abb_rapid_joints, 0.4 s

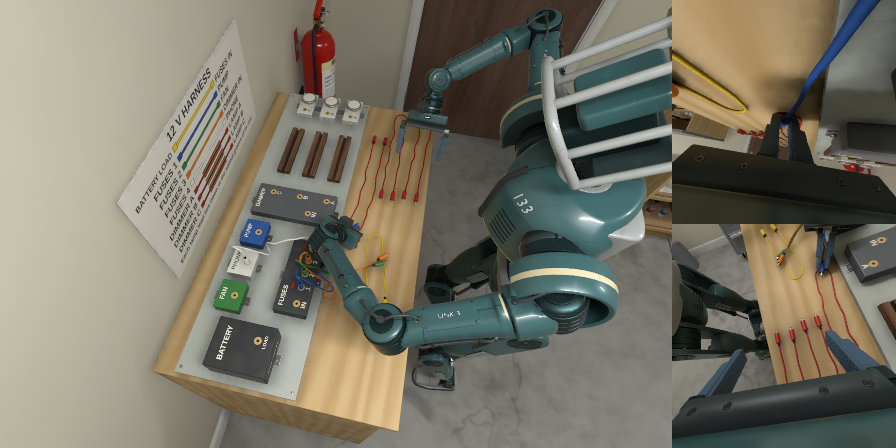R joints 22 101 -39 127 127 -53 108, 305 -274 150, 4 62 -79, 100 -9 -2, 110. L joints 67 18 -91 69 118 -58 101, 456 -54 20, -28 -66 -70, 92 -39 0, 13. Torso joints 452. Base. Camera 386 553 1019, 10 -52 -85, -98 -21 1
T_ROB_R: MoveAbsJ [22.0,100.5,-39.3,127.2,126.6,-53.2,108.3], vmax, fine, tool0;
T_ROB_R: g_MoveTo 110.0;
T_ROB_L: MoveAbsJ [67.0,17.5,-90.8,68.8,118.2,-57.7,101.1], vmax, fine, tool0;
T_ROB_L: g_MoveTo 12.7;
Set_torso [452.2];
Set_base [0.0,0.0,0.0];

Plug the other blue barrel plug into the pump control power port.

T_ROB_R: MoveAbsJ [22.0,100.6,-39.4,127.2,126.6,-53.1,108.2], vmax, fine, tool0;
T_ROB_L: MoveAbsJ [70.9,19.6,-90.0,74.1,117.4,-58.8,106.4], vmax, fine, tool0;
T_ROB_L: g_MoveTo 0.2;
Set_base [0.1,-0.1,0.0];
